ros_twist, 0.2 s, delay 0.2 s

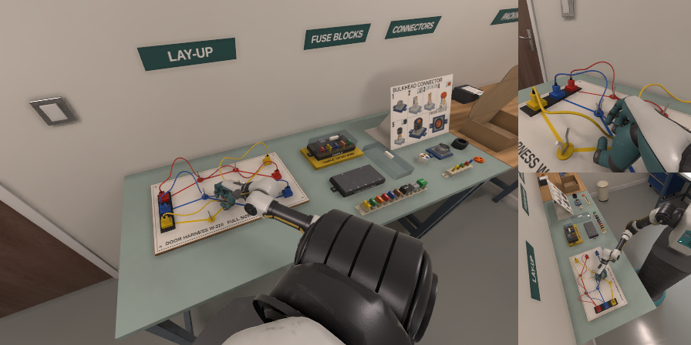R 454 -350 32, 35 47 -81, 92 -31 23, 12, tips 17 28 106, 18 66 108, 6 43 74, -10 40 66, -21 39 60. Base. Head -52 45. Camera 40 -69 680, 43 -55 -72, -79 -62 0

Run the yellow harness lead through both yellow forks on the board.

twist: {linear: {x: 0.000, y: 0.000, z: 0.000}, angular: {x: 0.00, y: 0.00, z: 0.00}}
gripper: {position: 0.004}
thumb: {thumb_x: 0.000, thumb_y: 0.010, thumb_z: 0.000}
index: {index_x: 0.005, index_y: -0.009, index_z: 0.001}
middle: {middle_x: 0.000, middle_y: 0.000, middle_z: 0.000}
ring: {ring_x: 0.000, ring_y: 0.000, ring_z: 0.000}
little: {little_x: 0.000, little_y: 0.000, little_z: 0.000}
cmd_vel: {linear: {x: 0.000, y: 0.000}, angular: {z: 0.00}}
head: {pan: 0.00, tilt: 0.00}
